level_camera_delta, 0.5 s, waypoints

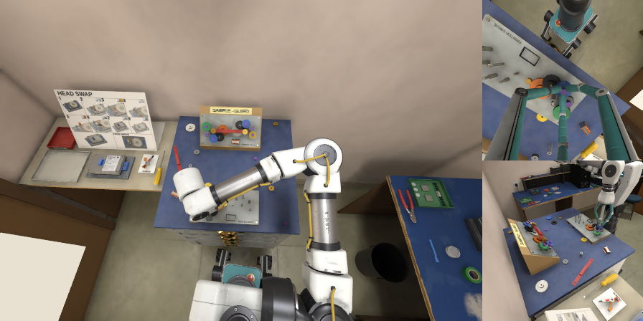R -148 841 221, 0 100 0, -100 0 -5, 9, tips 0 -9 199, 10 6 199, -10 6 199. Base. Camera 905, 0 88 48, 100 0 0

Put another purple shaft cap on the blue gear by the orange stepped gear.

R500502500500500500491t500504499i491496497m507496497
